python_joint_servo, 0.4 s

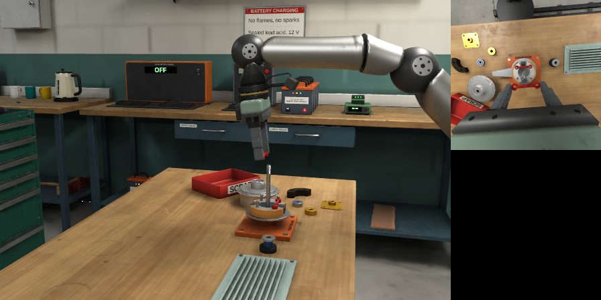R joints 4 37 23 55 -12 98 14, 615 79 185, -14 0 -99, -1 100 1, 61. Torso joints 394. Camera 418 1104 406, 26 -94 -21, -96 -27 0
arm.servo_j([0.074, 0.647, 0.410, 0.958, -0.203, 1.717, 0.246])
arm.gripper.move(0.061)
torso.move(0.394)

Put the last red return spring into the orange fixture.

arm.servo_j([0.118, 0.673, 0.433, 1.097, -0.226, 1.561, 0.268])
arm.gripper.move(0.051)
